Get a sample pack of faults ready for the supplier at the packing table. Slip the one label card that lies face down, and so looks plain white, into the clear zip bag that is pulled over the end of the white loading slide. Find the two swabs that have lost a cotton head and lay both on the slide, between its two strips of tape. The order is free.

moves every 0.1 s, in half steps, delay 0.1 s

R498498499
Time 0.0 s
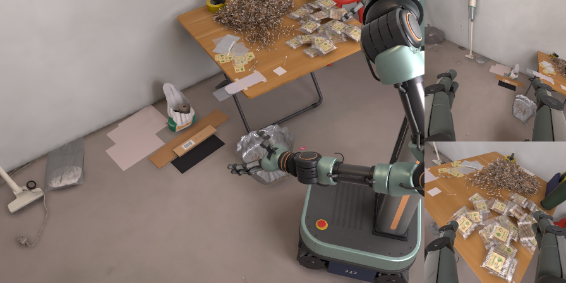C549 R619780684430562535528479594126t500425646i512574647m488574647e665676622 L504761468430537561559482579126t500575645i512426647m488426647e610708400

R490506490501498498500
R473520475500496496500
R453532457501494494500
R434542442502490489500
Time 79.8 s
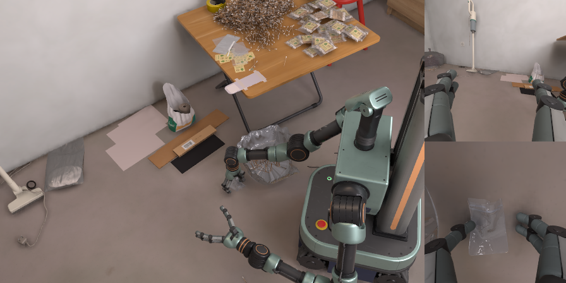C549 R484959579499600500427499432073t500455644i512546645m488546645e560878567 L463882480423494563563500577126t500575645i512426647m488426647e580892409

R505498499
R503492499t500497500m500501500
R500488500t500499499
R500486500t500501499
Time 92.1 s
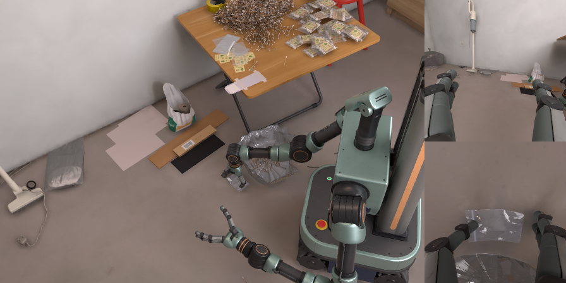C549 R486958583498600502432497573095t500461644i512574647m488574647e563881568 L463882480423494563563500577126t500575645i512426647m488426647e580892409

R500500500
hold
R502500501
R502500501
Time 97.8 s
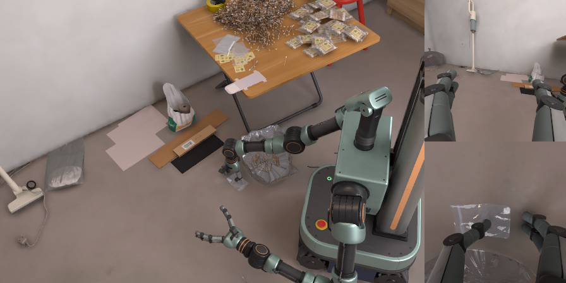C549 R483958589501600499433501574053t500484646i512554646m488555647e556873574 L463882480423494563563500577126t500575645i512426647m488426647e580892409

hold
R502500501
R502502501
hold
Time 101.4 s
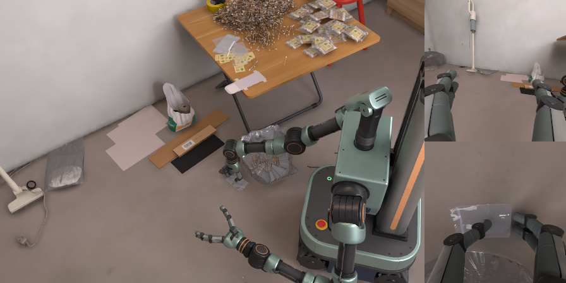C549 R483959589500600500433500574035t500485645i512538646m488538646e557874574 L463882480423494563563500577126t500575645i512426647m488426647e580892409

hold
Ri500491500m500490500
Ri500488500m500489500
Rm500490500
hold
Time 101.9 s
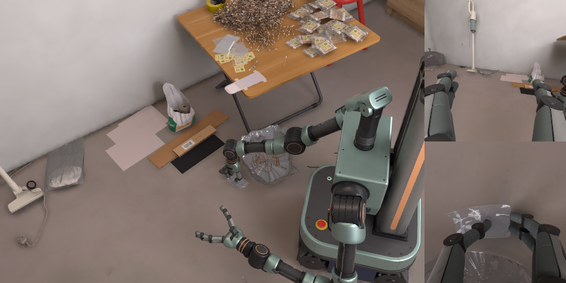C549 R483959589500600500433500574029t500485645i512532647m488530646e557874574 L463882480423494563563500577126t500575645i512426647m488426647e580892409

hold
hold
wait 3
Ri500490500m500491500
hold
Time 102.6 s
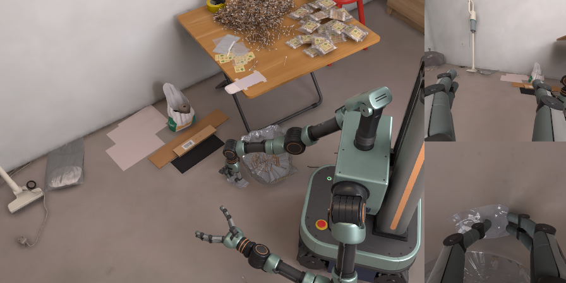C549 R483959589500600500433500574025t500485645i512527647m488526646e557874574 L463882480423494563563500577126t500575645i512426647m488426647e580892409

Ri500490500m500491500
Ri500489499
Ri500493499
Ri500497500
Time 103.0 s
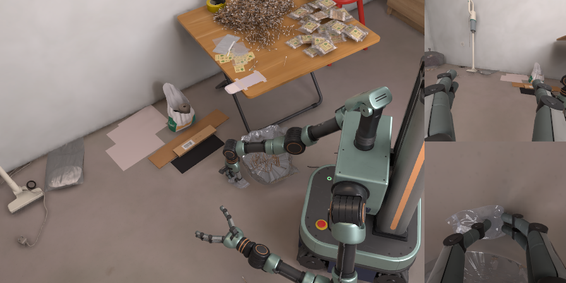C549 R483959589500600500433500574015t500484645i512516647m488518647e557874574 L463882480423494563563500577126t500575645i512426647m488426647e580892409

Ri500501500
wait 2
Ri500492500m500492500
hold
Rm500492500
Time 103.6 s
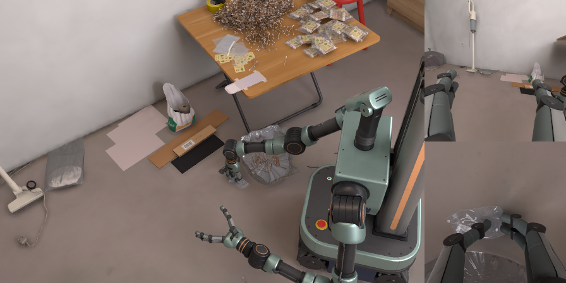C549 R483959589500600500433500574012t500485645i512513647m488514647e557874574 L463882480423494563563500577126t500575645i512426647m488426647e580892409

Ri500493499
Ri500494499
Ri500498499
Ri500501500
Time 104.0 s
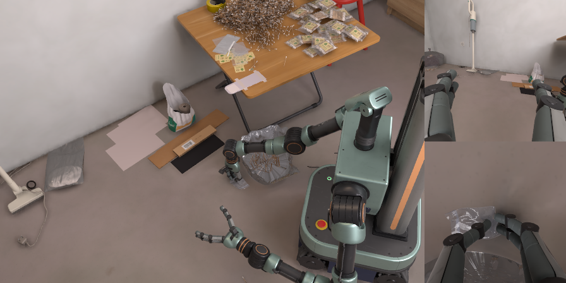C549 R483959589500600500433500574006t500485645i512506647m488509647e557874574 L463882480423494563563500577126t500575645i512426647m488426647e580892409

hold
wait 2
Rt500504500i500497498m500496498
hold
hold
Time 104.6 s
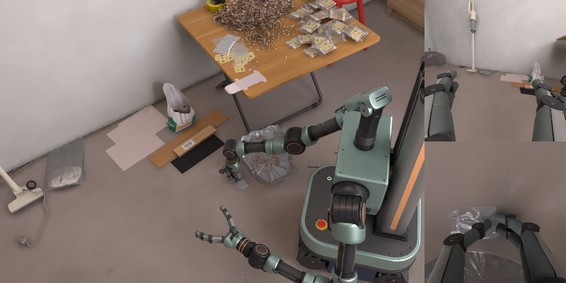C549 R483959589500600500433500574003t500486645i512506646m488507646e557874574 L463882480423494563563500577126t500575645i512426647m488426647e580892409

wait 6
Rt500505499
hold
hold
hold
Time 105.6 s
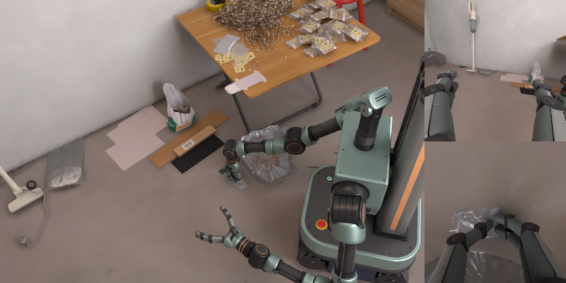C549 R483959589500600500433500574000t500490645i512505645m488505645e557874574 L463882480423494563563500577126t500575645i512426647m488426647e580892409

hold
hold
hold
hold
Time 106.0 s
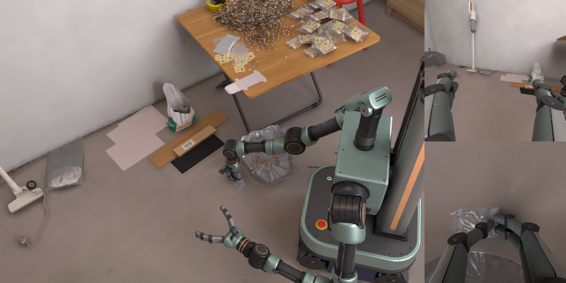C549 R483959589500600500433500574000t500491645i512505645m488505645e557874574 L463882480423494563563500577126t500575645i512426647m488426647e580892409

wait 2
R502496501
R502494501
R500488500
R500482500
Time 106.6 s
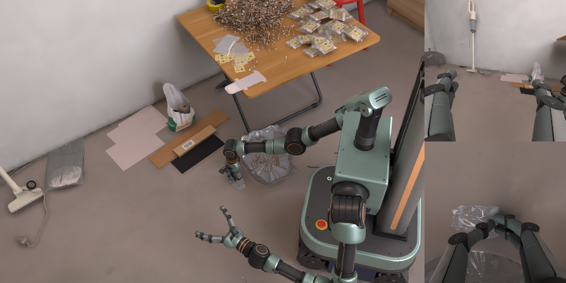C549 R484958589500600500433500574000t500492645i512505645m488505645e557875573 L463882480423494563563500577126t500575645i512426647m488426647e580892409

R500476500
R500472500
R500470500
R502476501
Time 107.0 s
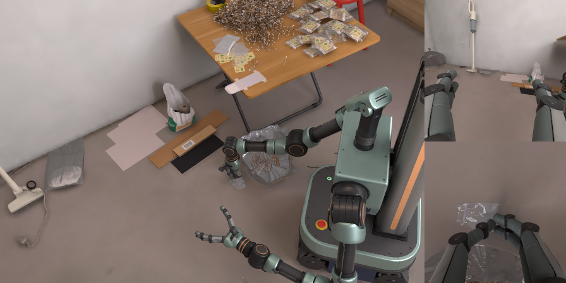C549 R483953589500600500433500574000t500492645i512505645m488505645e559877573 L463882480423494563563500577126t500575645i512426647m488426647e580892409

hold
R500496500
Rt500496501i500506502m500506502
R493496508t500488501i500514502m500514502
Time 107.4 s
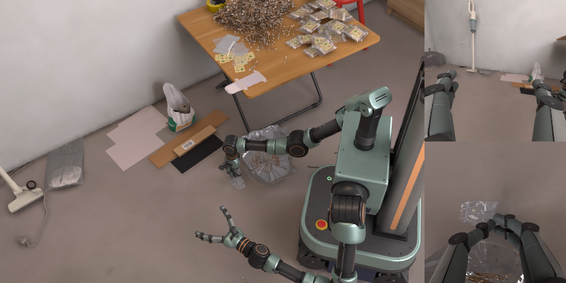C549 R484951589500600500433500574000t500492645i512505645m488505645e560878572 L463882480423494563563500577126t500575645i512426647m488426647e580892409

R484494516t500480501i500521502m500521502
R475490523t500483500i500518500m500518500
R473492524i500512500m500512500
R475492523
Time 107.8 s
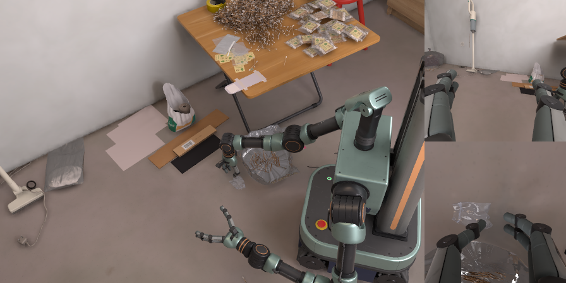C549 R480950593500600500433500574033t500474646i512524646m488524647e555872575 L463882480423494563563500577126t500575645i512426647m488426647e580892409

R483492518
R493494508
hold
hold
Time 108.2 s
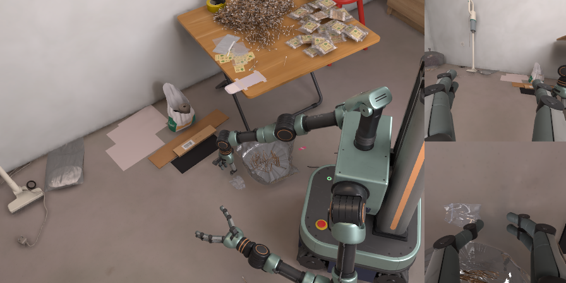C549 R476949596500600500433500574039t500471645i512528647m488528647e547858579 L463882480423494563563500577126t500575645i512426647m488426647e580892409

hold
R504498493500486500500e518538492
R508498486500470500500e531560483
R513500477500456500500e533556479
R512498475500448500500e526542478
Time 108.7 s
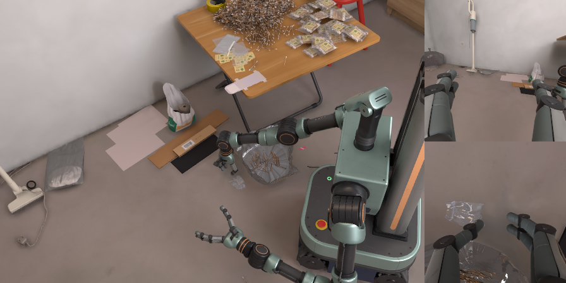C549 R477950594500600500425500566039t500471645i512528647m488528647e550864577 L463883480423494563563500577126t500575645i512426647m488426647e580892409

R513500473500444500500
R513500473500444500500
R513500473500444500500
R513500473500444500500
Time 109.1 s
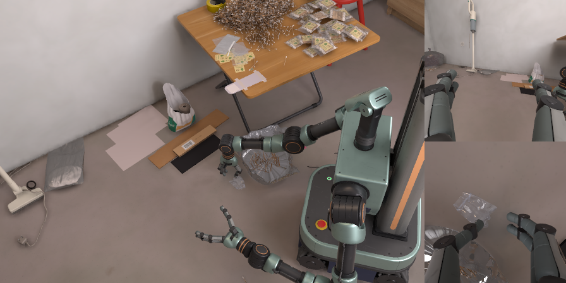C549 R480950589500600500405499531039t500471645i512528647m488528647e556873573 L463882480423494563563500577126t500575645i512426647m488426647e580892409

R513500473500444500500
R513500473500442500500
R513500473500444500500
R513500473500442500500
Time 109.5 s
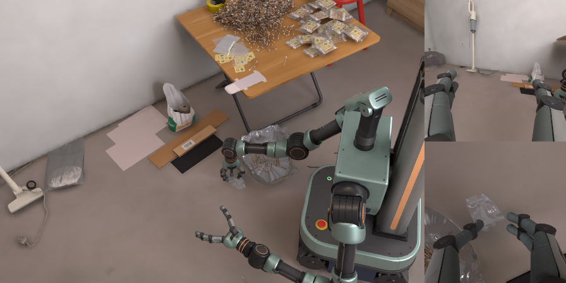C549 R483950583499600500401499489039t500471645i512528647m488528647e560878569 L463882480423494563563500577126t500575645i512426647m488426647e580892409

R512500475500444500500
R512500475500446500500
R509500475500454500500
R507498483500466500500
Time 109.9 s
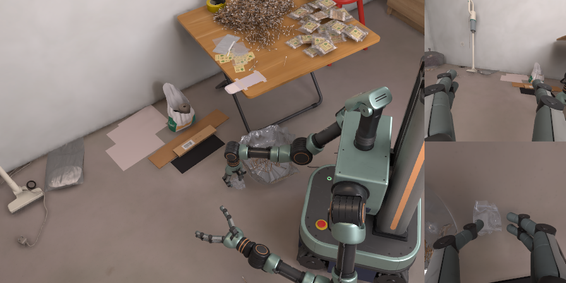C549 R486950577499600500414499449039t500471645i512528647m488528647e564882564 L463882480423494563563500577126t500575645i512426647m488426647e580892409

R506498490500476500500
R504500493500486500500
R502500497500492500500
hold
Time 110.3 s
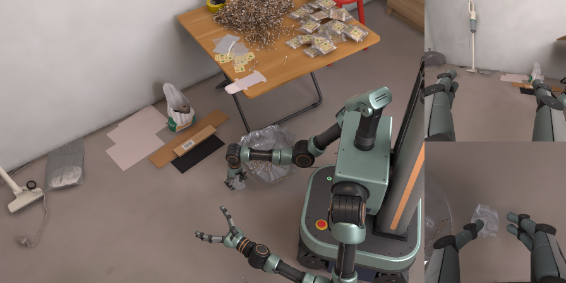C549 R487950575499600500425500434039t500471645i512528647m488528647e565883562 L463882480423494563563500577126t500575645i512426647m488426647e580892409

hold
Rt500509500
Rt500511501
Rt500511501
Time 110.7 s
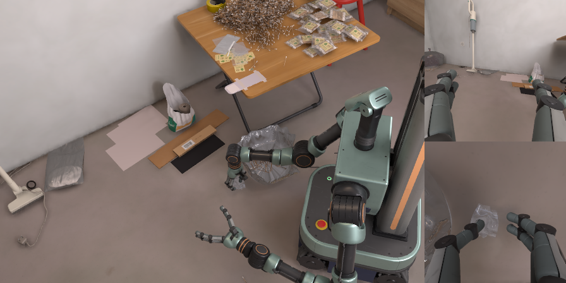C549 R487951575499600500427500432035t500475646i512528647m488528647e565883562 L463882480423494563563500577126t500575645i512426647m488426647e580892409

Rt500512500
hold
hold
hold
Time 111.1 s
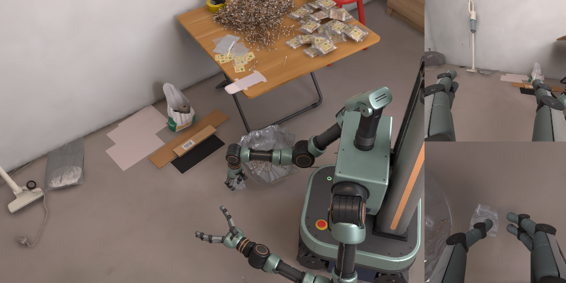C549 R487951575499600500427500432022t500488646i512528647m488528647e565883562 L463882480423494563563500577126t500575645i512426647m488426647e580892409

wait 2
R496502507
R492506514
R490508517
R490510517
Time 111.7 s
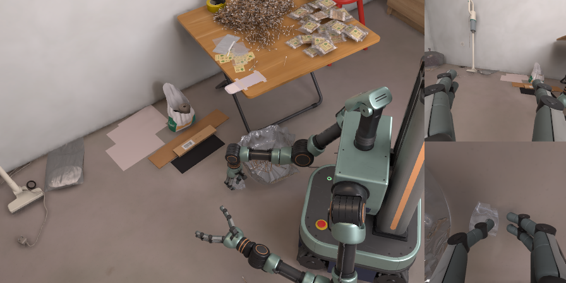C549 R486951576499600500427500432021t500489646i512528647m488528647e564882563 L463882480423494563563500577126t500575645i512426647m488426647e580892409

R487510518500500500500
R491510516
R495510509
R498514503
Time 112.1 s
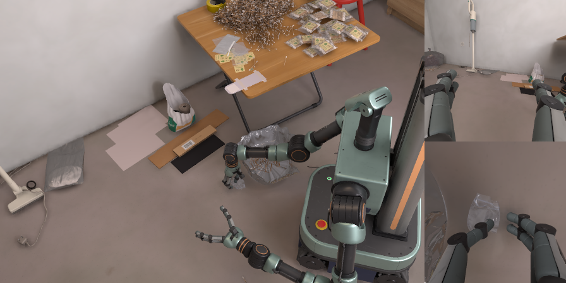C549 R483954580500600500427500432021t500489646i512528647m488528647e560879567 L463882480423494563563500577126t500575645i512426647m488426647e580892409

R500514500
R502510501
R502504501
hold
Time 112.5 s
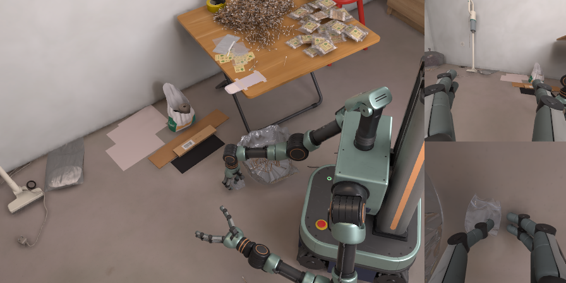C549 R483957580500600500427500432021t500490646i512528647m488528647e559878568 L463882480423494563563500577126t500575645i512426647m488426647e580892409

hold
hold
hold
R500502500501502498500
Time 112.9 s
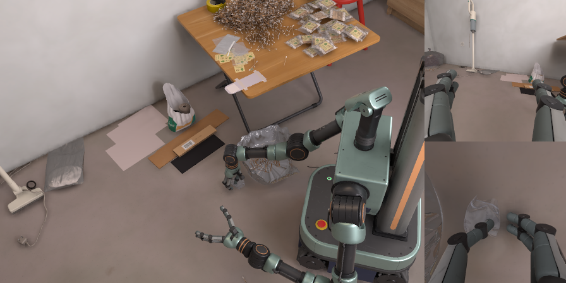C549 R483957580500600500427500432021t500490646i512528647m488528647e559878568 L463882480423494563563500577126t500575645i512426647m488426647e580892409

R500504500
R500504500
R500504500
R500502500
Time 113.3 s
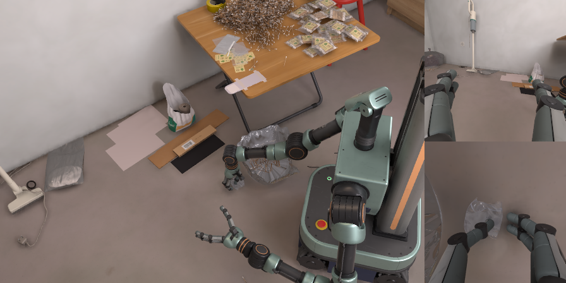C549 R483958580501600500426501433021t500490646i512528647m488528647e558876568 L463882480423494563563500577126t500575645i512426647m488426647e580892409

R500500500
R500502500
R500502500
R502498501
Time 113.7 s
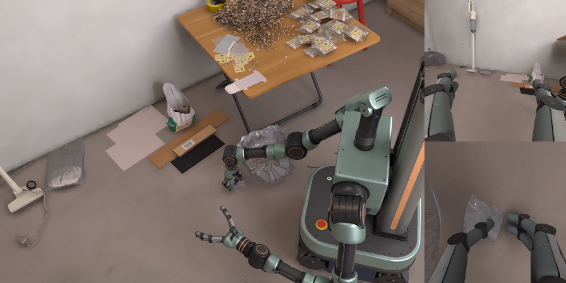C549 R483959580501600500426501433021t500490646i512528647m488528647e557876568 L463882480423494563563500577126t500575645i512426647m488426647e580892409

Rt500499500
hold
R501498498
hold
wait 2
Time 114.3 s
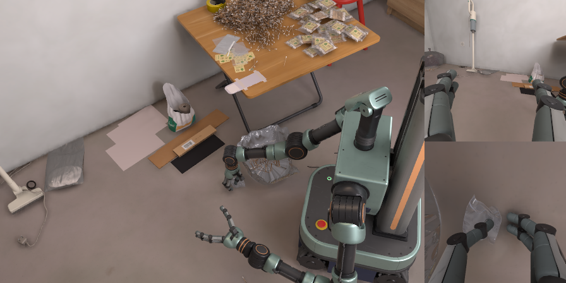C549 R483959580501600500426501433022t500489646i512528647m488528647e558876568 L463882480423494563563500577126t500575645i512426647m488426647e580892409

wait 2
Ri500491501m500491501
hold
Ri500490500m500491501
Ri500492499m500490500
Rm500489499
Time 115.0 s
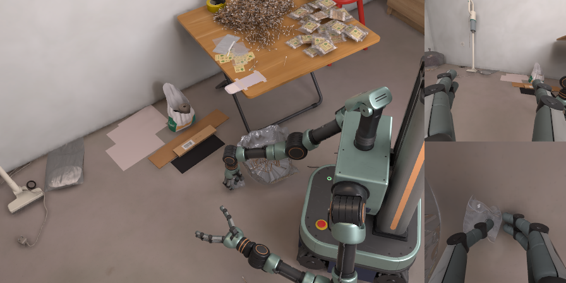C549 R483959580500600500426500433014t500489646i512519647m488521648e558876568 L463882480423494563563500577126t500575645i512426647m488426647e580892409

Rm500490498
Rm500493498
Rm500495499
hold
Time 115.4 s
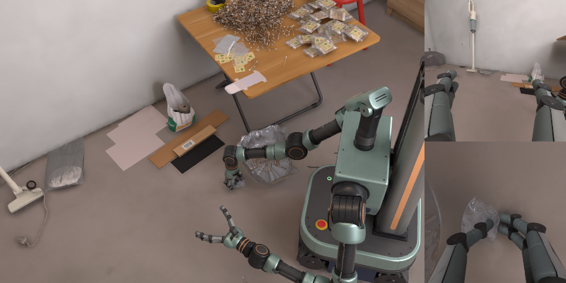C549 R483959580501600500426501433007t500489646i512515647m488511647e558876568 L463882480423494563563500577126t500575645i512426647m488426647e580892409

hold
hold
R500500500
hold
hold
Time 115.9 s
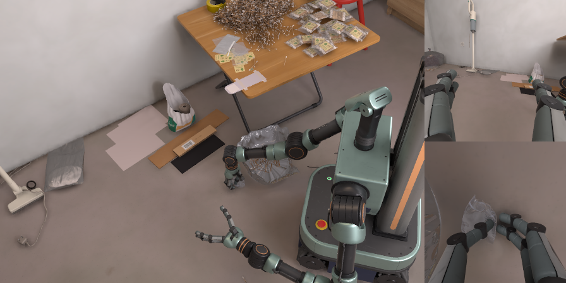C549 R483959580501600500426501433005t500489645i512515647m488508646e558876568 L463882480423494563563500577126t500575645i512426647m488426647e580892409

Ri500491499m500490497
Ri500490498m500494498
Ri500491498m500497498
hold
hold
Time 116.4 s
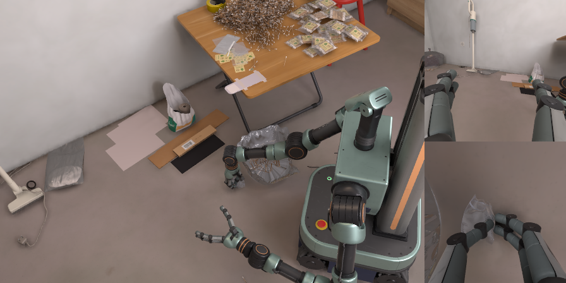C549 R483959580501600500426501433000t500489645i512506645m488503645e558876568 L463882480423494563563500577126t500575645i512426647m488426647e580892409

hold
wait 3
Rt500504499i500496497m500497498
hold
hold
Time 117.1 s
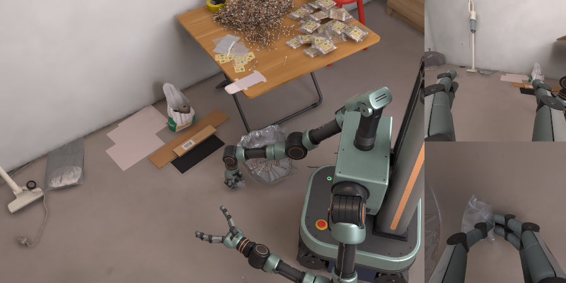C549 R483959580501600500426501433000t500490645i512504644m488503644e558876568 L463882480423494563563500577126t500575645i512426647m488426647e580892409

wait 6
R500496500
R500492500
R500488500
R500482500
